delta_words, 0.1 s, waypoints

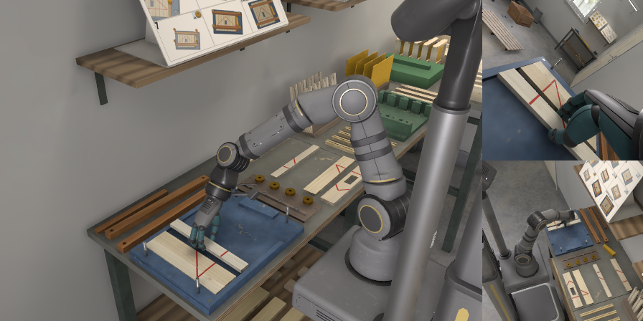R -89 767 856, -3 100 1, -65 -2 -76, 22, tips 13 21 104, 18 55 105, 3 56 105. Base. Camera 807, 0 53 85, 100 1 0

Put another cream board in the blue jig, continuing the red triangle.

R right 1 down 9 tipnear 1 tipright 1 close 14t501514496i499490497m500494498 B500500500
